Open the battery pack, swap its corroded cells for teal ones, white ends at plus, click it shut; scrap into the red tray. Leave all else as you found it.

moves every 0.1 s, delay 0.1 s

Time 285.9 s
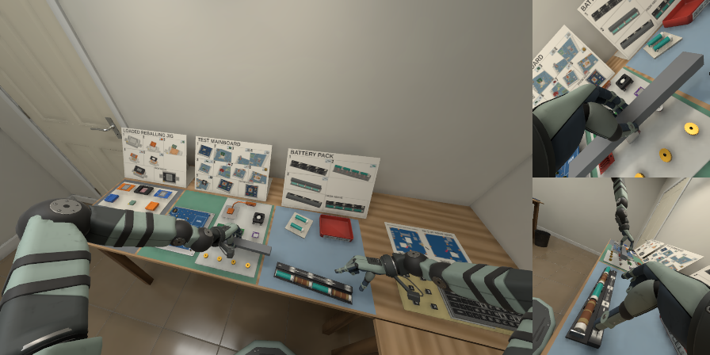C542 R574665303448582477420463548057t512491603i513583606m505537562r492534555e624578264 L476665338519598500466507406024t513483604i518446606m504446605r489447603e409571295

R499503494496520501500t500510501i500492499 L500499498
R498504494495523501500t500511501
R498505494494524500500t500511500i500494499
R498505494494524500500t500512500i500493500
R498504494494524501500t500510500i500490500
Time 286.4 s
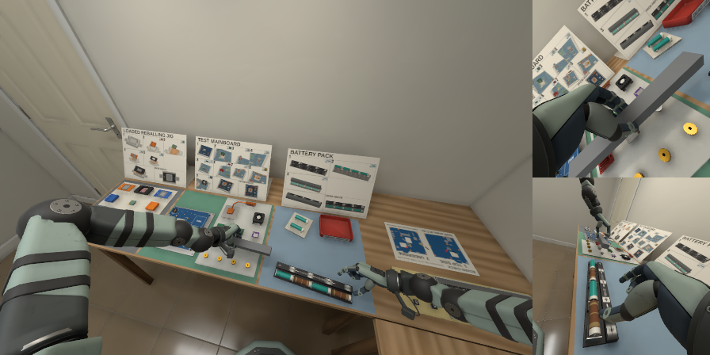C542 R573667301441580491446469578037t513505605i512572605m505537562r492534555e628579252 L476665338519598500466507406024t513483604i518446606m504446605r489447603e409571296

R498504494494525501500t500510500i500489500
R498504494494524500500t500509500i500489500
R498504494494524500500t500509500i500495500
R497504494494524501500t500502500i500496500
R497504494494524500500t500503500
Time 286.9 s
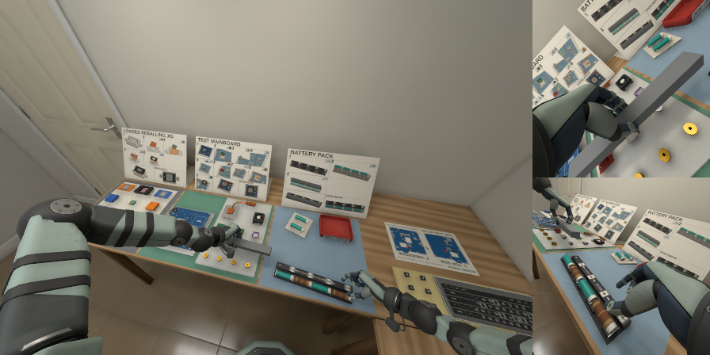C542 R573670299440579509487479597016t513519605i513559605m505537562r492534555e631583239 L476665338519598500466507406024t513483604i518446606m504446605r489447603e409571296

R497505494494524500500t500503499i500495499
R497505494495522500500t501511497i502488497m500500498r500501498
R498505494496519500500t500501500i500499500m500500501r500501500
R498506495497513500500t500505499i500496499m500500499r500500499
R498507496498507500500t500496501i499506501m500500501r500500501
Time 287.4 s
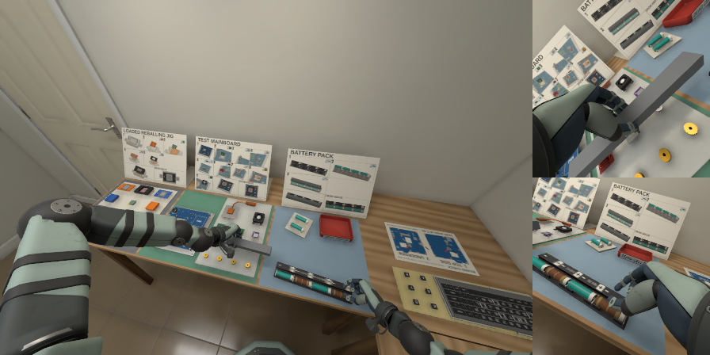C542 R572673297446580524526489596007t513525604i514552604m505537562r492534554e630586243 L476665338519598500466507406024t513483604i518446606m504446605r489447603e409571296

R498504497500503500500i499504501
Rt500497501r500500501
hold
hold
hold
R500506499
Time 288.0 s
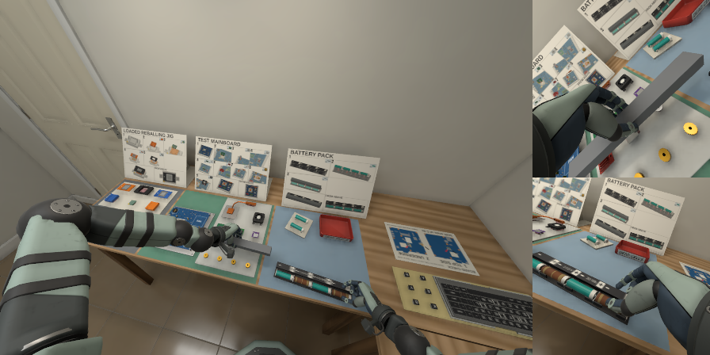C542 R571674296447580526530489595012t513522605i513557605m505537562r492534555e629589247 L476665338519598500466507406024t513483604i518446606m504446605r489447603e409571296

R501512499500501500500
R500514500
R500512500
R500510499
R499508498
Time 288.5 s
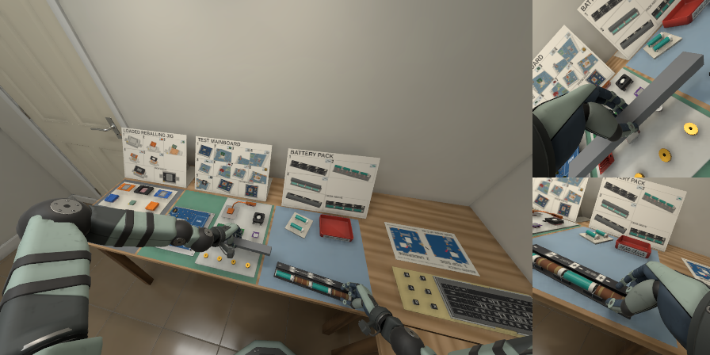C542 R572680296447580527531489594012t513522605i513557605m505537562r492534555e627593252 L476665338519598500466507406024t513483604i518446606m504446605r489447603e409571296

R499505499
hold
hold
Rt500503500i500499500
Rt500506500i500495500
hold
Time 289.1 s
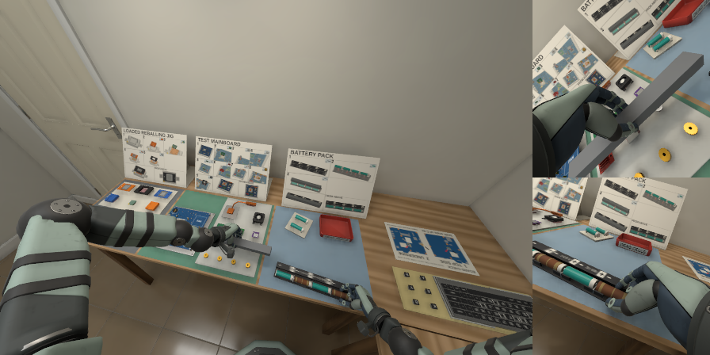C542 R572682296447580527531489594010t513523605i513555605m505537562r492534555e626595254 L476665338519598500466507406024t513483604i518446606m504446605r489447603e409571296

Rt500505500i501495500
Rt500504499i501496499
Rt501510497i502490497m500500498r500500498
Rt501516494i502484494m500500497
Rt501517494i502484494r500500497
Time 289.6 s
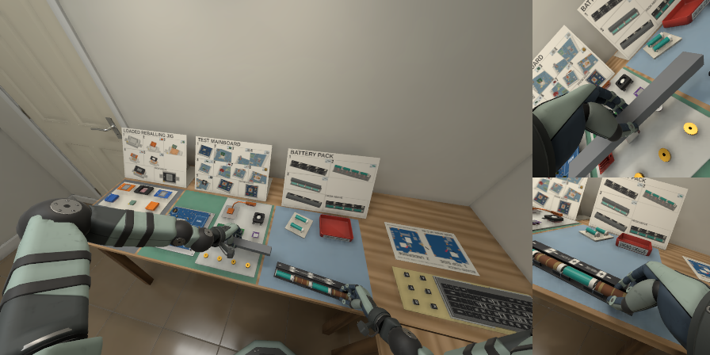C542 R572682296447580527531489594006t513526605i513552606m505537561r492534555e626595254 L476665338519598500466507406024t513483604i518446606m504446605r489447603e409571296

R499497499t501518494i503482494m500500497
R500489499r500500498
R500479500t501512496i502488496m500500497r500500498
R501468506499503499500t501508498i500492497r500500498
R503463514499507499500m500500497r500500498e512476465
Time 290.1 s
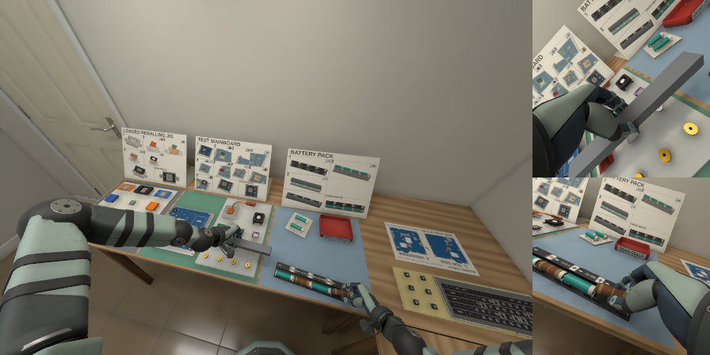C542 R572676297447581527532489594005t512527604i514552606m505537557r492534551e627592251 L476665338519598500466507406024t513483604i518446606m504446605r489447603e409571296

R505472525499511499500r500500498
R508487535498515498500m500500498r500501498
R509496540497517497500
R509499541497518497500t501510497i501491497m500501498r500501499
R509499540498518497500t502511497i502489497r500501499
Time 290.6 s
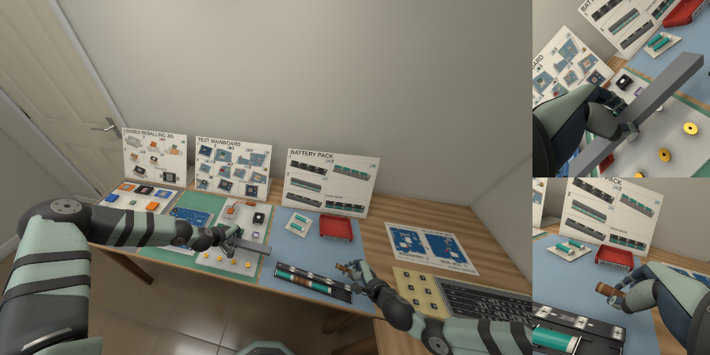C542 R576667314458583535554492584006t513526605i513552605m505537555r492535549e629584250 L476665338519598500466507406024t513483604i518446606m504446605r489447603e409571296

R509498538498518497500t502513496i502488496
R509498536498517498500t502515495i502486495r500501499e487494529
R509498534499516498500t502516494i503484494
R509499533498516497500t502518494i503483494
R509499533498516497500t502517494
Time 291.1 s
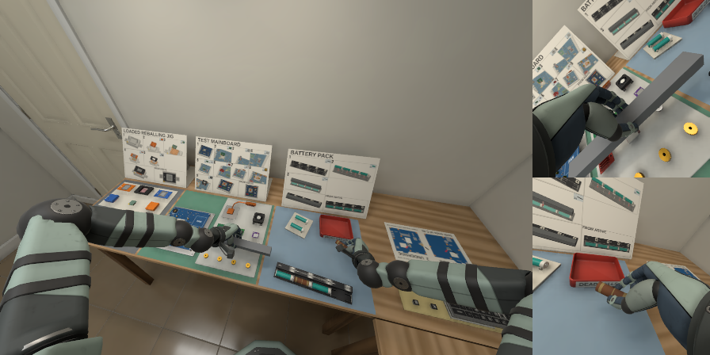C542 R582667335473586544577491564005t513527604i513552605m505538553r492536547e622582267 L476665338519598500466507406024t513483604i518446606m504446605r489447603e409572296

R510499535498516497500
R510499537497517497500i503482493
R510500539497518498500
R510504538497516498500
R509506533498512498500
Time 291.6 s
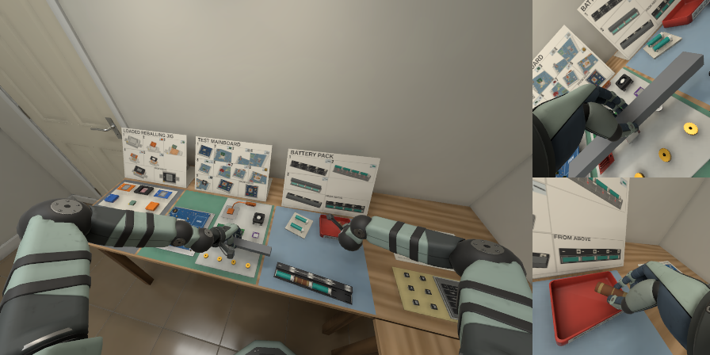C542 R587667356490588546592490538005t513527604i515552606m505538553r492536547e608589283 L476665338519598500466507406024t513483604i518446606m504446605r489447603e409571295

R506507522499506499500
R504506512
R502504504t502515495i500484494
Rt502510497i499489496r500500499
Rt502507498i499492497
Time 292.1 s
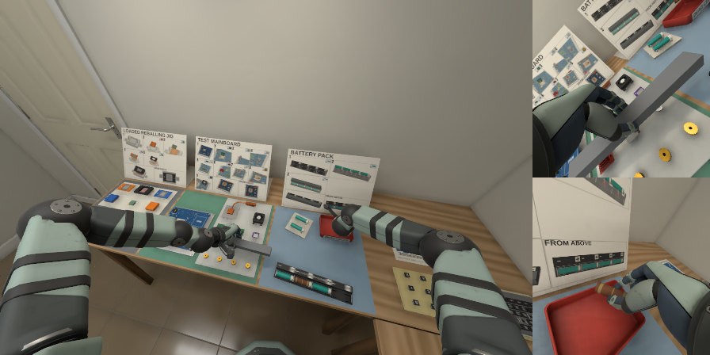C542 R590671365495589545595490531005t513527604i514552606m505538553r492536547e599592290 L476665338519598500466507406024t513483604i518446606m504446605r489447603e409571295

Rt502508498
Rr500500501
hold
hold
hold
hold
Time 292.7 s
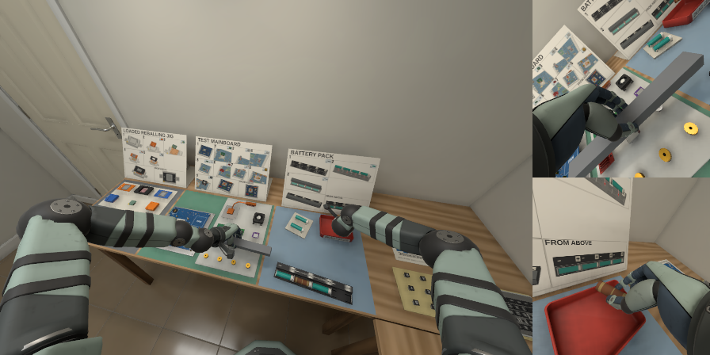C542 R590671365495589545595490531006t514526605i513552605m505538553r492536548e599592290 L476665338519598500466507406024t513483604i518446606m504446605r489447603e409571295

R501499499
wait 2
Rt499509498
hold
R500499498
R501506497500499500500
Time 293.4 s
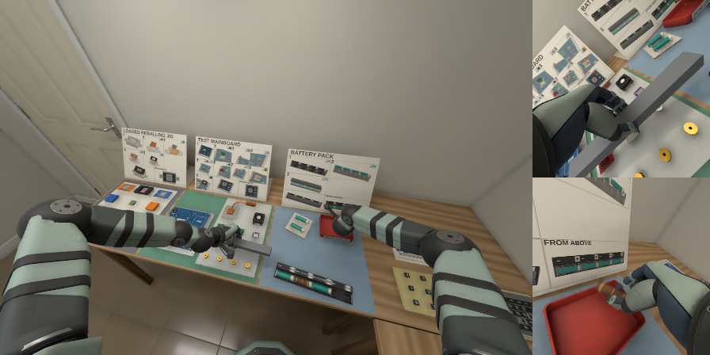C542 R590671365495589545595490531006t514526605i513552605m505538553r492536548e599592290 L476665338519598500466507406024t513483604i518446606m504446605r489447603e409571295

R503515497500498500500
R503521497
R501521498
R499516499
R499511499
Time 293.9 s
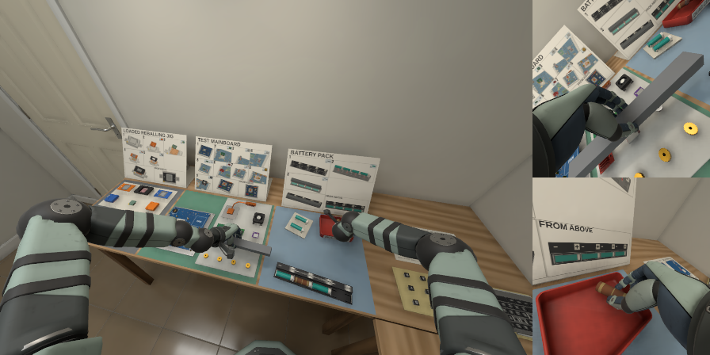C542 R591679364494589545594490532006t513526605i513552605m505538553r492536548e598595290 L476665338519598500466507406024t513483604i518446606m504446605r489447603e409571295

R500505499
hold
hold
Rt501505499i501495499
Rt500501500i500499500
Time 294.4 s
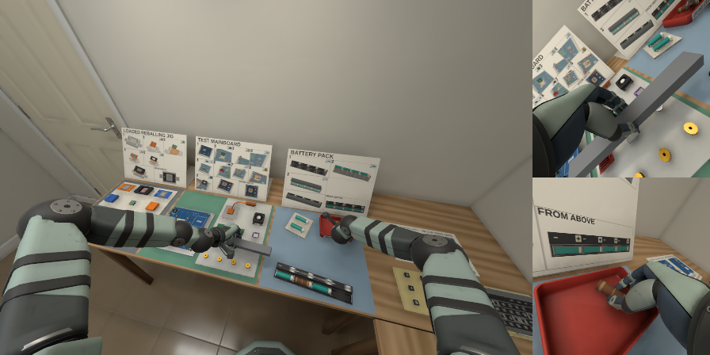C542 R591682364494589545594490532006t513526605i513552605m505538553r492536548e597597290 L476665338519598500466507406024t513483604i518446606m504446605r489447603e409571295

Rt500499500i500501500
hold
Rt500499500i500501500
Rt500499500i500501500
Rt500496500i500504500
